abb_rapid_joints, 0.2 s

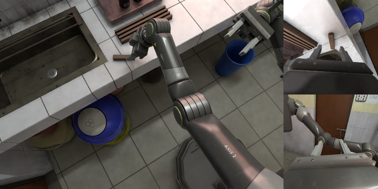R joints 28 5 93 107 -92 108, 478 -21 1124, -25 96 13, 95 22 22, 55. L joints 53 -1 44 -21 -80 62, 734 207 894, 33 37 -87, -75 66 0, 61. Torso joints 769. Camera 359 373 1623, 24 -14 -96, -51 -86 0
T_ROB_R: MoveAbsJ [27.9,5.1,93.4,106.9,-92.3,107.9], vmax, fine, tool0;
T_ROB_R: g_MoveTo 55.2;
T_ROB_L: MoveAbsJ [52.9,-0.7,44.4,-21.0,-80.3,61.9], vmax, fine, tool0;
T_ROB_L: g_MoveTo 60.9;
Set_torso [769.5];

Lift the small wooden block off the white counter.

T_ROB_L: MoveAbsJ [53.5,-0.5,43.1,-20.9,-80.3,62.6], vmax, fine, tool0;
